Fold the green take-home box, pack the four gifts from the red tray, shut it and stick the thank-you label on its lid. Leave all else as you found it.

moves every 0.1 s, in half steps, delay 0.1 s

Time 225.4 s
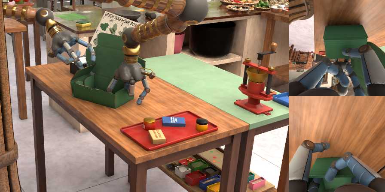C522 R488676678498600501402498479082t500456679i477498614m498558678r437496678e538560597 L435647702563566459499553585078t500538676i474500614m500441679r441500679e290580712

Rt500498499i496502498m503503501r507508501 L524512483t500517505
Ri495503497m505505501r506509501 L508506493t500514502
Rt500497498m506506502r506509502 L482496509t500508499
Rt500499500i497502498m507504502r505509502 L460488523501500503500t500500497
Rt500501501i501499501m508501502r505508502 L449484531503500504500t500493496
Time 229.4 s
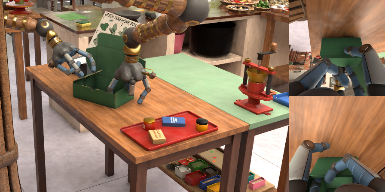C522 R488676679498600503402498480085t500455679i474500613m502560679r440501680e539560596 L433660706564567462496552585084t500544678i474500614m498441679r440499679e291586709

L512504497516498530500m505499498r500501500
L513504495520500532500m504498500
L513506495520500532500m500499501r499503501
L512508495520500532500m497500502
L510508494518500531500m493502502r500501500
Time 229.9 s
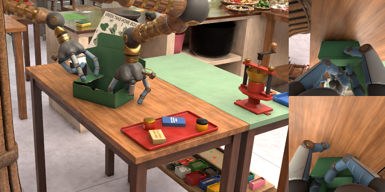C522 R488676679498600503402498480085t500455679i474500613m502560679r440501680e539560596 L435663706544586474484536592085t500544678i474500614m504440678r440500679e305571725

L509510495518500531500m495501502r500499500
L507512495518500531500m498501500r501498499
L504514495518500531500m502500499r501497499
L498518499517500533500m503500499
L492522503518500531500m505499499r500499500
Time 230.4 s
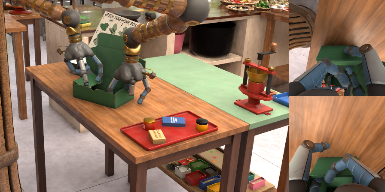C522 R488676679498600503402498480085t500455679i474500613m502560679r440501680e539560596 L436666706518598490476514596084t500544678i474500614m498441679r441499678e327565735

L494522508515500523500m506498499r499501500
L496524513509500513500m507498500r499502501
L490526515m506497500r499504501
L483524516501502503500i501500501m501499501r499506501
L480526519i503502507m497500501r500506501
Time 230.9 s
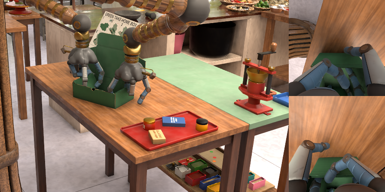C522 R489676678498600503402498480086t500455679i474500613m502560679r440501680e539560596 L435671709501600500475500597086t500544678i472499609m504439678r440499679e341564738

L478526518i503504511m494502502r502505501
R501524489 L476526517i503503511m492505501r504504500
R503524488 L476524517i503503511m493508500r506503499
R503524488 L483514512
R504524487 L485502508i501498503m507501499r503500499
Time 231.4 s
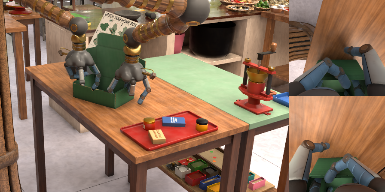C522 R489676678498600504402498480086t500455679i474500613m504561679r439502680e539560596 L431675712501600500476500597086t500544678i473501610m496439680r438500680e337564737

L486500506m509499498r505502498
R504524487 L487498505m509498498r508505498
R504524487 L488498503501498503500m509500498r511509498
R505524485 L489498504m509505498r512509498
L491502505m509510499e504494502
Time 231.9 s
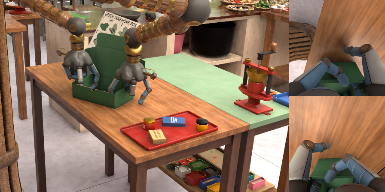C522 R489676678497600503402498480088t500455679i474500613m504563679r438506680e539560595 L428676713501600500475500597090t500544678i474500613m496435678r438495678e335564737

L493508505
L494508504
L494510504m502505501r499505501
Lm503506502r498508502
Li500501500m504505502r499509502
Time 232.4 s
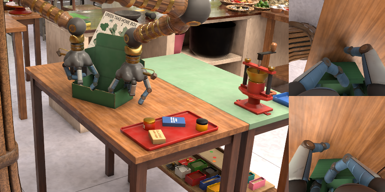C522 R489676678497600503402498480088t500455679i474500613m503563679r439507680e539560595 L428676713501600500475501597088t500544678i474500613m499437678r441497678e336564737

Lm506506502
Lm508507501r500509501
Lm509508500r500509501
R503524490 L494512504
R497524492 L502508496
